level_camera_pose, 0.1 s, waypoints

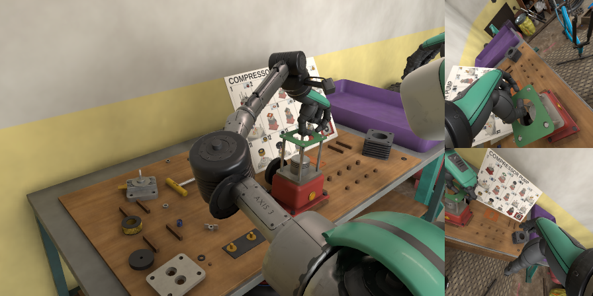R 492 252 843, 0 100 0, -48 0 88, 96, tips 15 -12 123, 21 106 124, 4 106 125, -13 107 122, -28 104 102. L 230 390 834, -2 100 2, -80 0 -60, 9, tips 17 -30 106, 18 -62 108, 7 -45 63, -10 -43 56, -22 -42 51. Base. Camera 578, 0 46 89, 100 -1 0
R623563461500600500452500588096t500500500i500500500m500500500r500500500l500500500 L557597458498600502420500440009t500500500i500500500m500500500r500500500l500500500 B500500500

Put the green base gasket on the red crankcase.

L557599458499600501420500440000t498498498i501507497m500500501l500500501
